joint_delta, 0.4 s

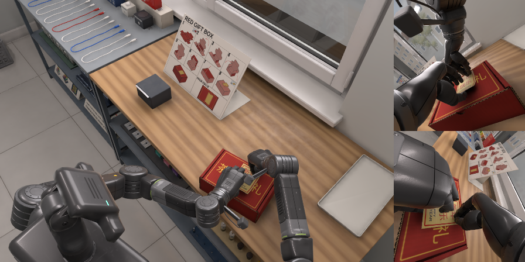R joints 81 39 -69 81 88 -63 -26, 599 -154 100, 8 -3 -100, 49 87 1, 0, tips 14 42 124, 21 49 125, 4 49 124, -13 51 122, -28 53 109. L joints 61 -8 -73 92 164 98 -108, 524 -136 111, 54 4 -84, -84 -3 -54, 25, tips 15 -24 124, 21 -64 126, 4 -64 126, -12 -65 121, -28 -67 109. Torso joints 232. Base. Camera -23 -358 1115, 50 37 -78, 59 -81 -1

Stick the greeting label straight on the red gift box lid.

R495500496498497503497500t503514495i499493497m500497499r500501500l500500500 L449465584511499523414498t500496500i500500500m500500499r500500500l500499500 T499 B500500500
